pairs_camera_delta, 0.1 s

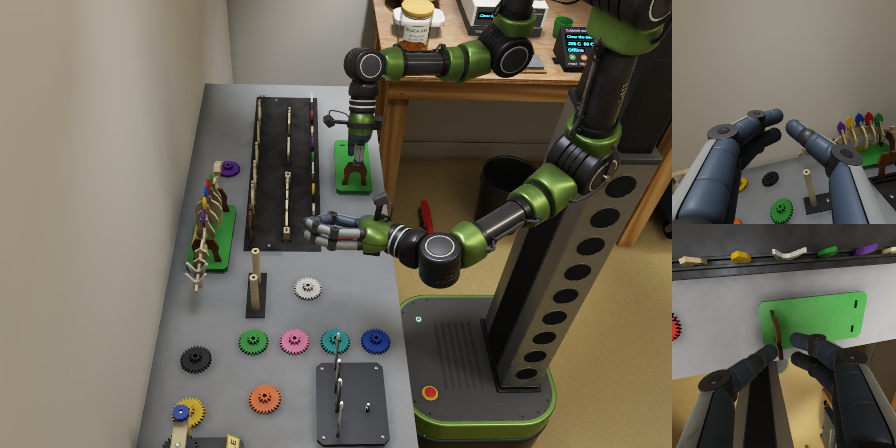R 49 -164 1520, -6 55 83, -3 -84 55, 13, tips 0 -16 145, 12 14 146, -12 15 146. L -44 3 1133, -99 -13 -11, -4 -44 90, 3, tips 0 11 146, 12 -10 147, -12 -10 147. Base. Camera 1945, 5 -69 -72

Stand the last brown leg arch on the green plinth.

R: position x=-2 y=-2 z=-4 rotation rx=+0.2 ry=-2.1 rz=-2.2 grip=+4 thumb thumb_x=+0 thumb_y=-5 thumb_z=+0 index index_x=+0 index_y=+5 index_z=+0 middle middle_x=+0 middle_y=+5 middle_z=+0 | L: position x=+0 y=+0 z=+0 grip=-1 thumb thumb_x=+0 thumb_y=+0 thumb_z=+0 index index_x=+0 index_y=+0 index_z=+0 middle middle_x=+0 middle_y=+0 middle_z=+0 | base forward=+0 left=+0 turn_left=+0.0
